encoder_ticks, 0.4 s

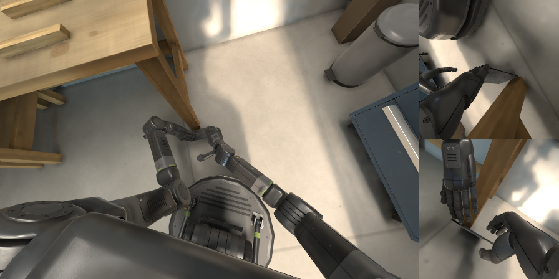R joints 39 0 -65 66 -22 -30 57, 445 152 253, 6 24 -97, 86 49 18, 46, tips 15 16 124, 21 78 125, 4 78 126, -12 78 122, -27 80 109. L joints 29 -10 39 88 19 -82 173, 484 318 271, 73 7 -68, 48 66 58, 29, tips 56 -104 75, 26 -142 98, 5 -153 102, -18 -145 98, -39 -123 85. Torso joints 25. Base. Head 15 50. Camera 287 20 1011, 19 17 -97, 23 -97 -12
2490,2044,1309,2805,1799,1712,2692,46,15,16,124,21,78,125,4,78,126,-12,78,122,-27,80,109,2378,1938,2491,3048,2259,1112,4013,29,56,-104,75,26,-142,98,5,-153,102,-18,-145,98,-39,-123,85,25,0,0,2048,2218,2616

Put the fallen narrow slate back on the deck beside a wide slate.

2541,1977,1255,2643,1707,1767,2846,47,15,16,124,21,77,125,4,77,126,-12,78,122,-27,79,109,2373,1931,2493,3052,2261,1138,4008,14,56,-103,75,26,-134,106,5,-153,102,-18,-145,98,-39,-123,85,24,0,0,2048,2218,2617
